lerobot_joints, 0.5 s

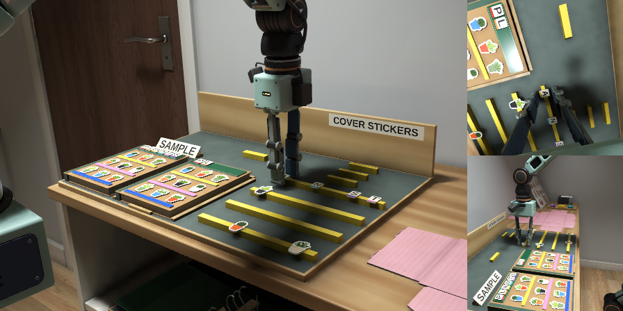R joints 1 49 7 83 -6 49 -88, 606 35 41, 0 0 -100, 99 10 0, 33. Torso joints 345. Camera -84 -603 400, 63 71 -33, 73 -68 -6
{"j1.pos": 1.0, "j2.pos": 49.4, "j3.pos": 6.7, "j4.pos": 82.6, "j5.pos": -6.5, "j6.pos": 48.6, "j7.pos": -88.2, "grip.pos": 24, "t1.pos": 345.4}

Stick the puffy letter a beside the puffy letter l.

{"j1.pos": 1.0, "j2.pos": 49.5, "j3.pos": 6.7, "j4.pos": 82.6, "j5.pos": -6.5, "j6.pos": 48.4, "j7.pos": -88.2, "grip.pos": 14, "t1.pos": 345.4}
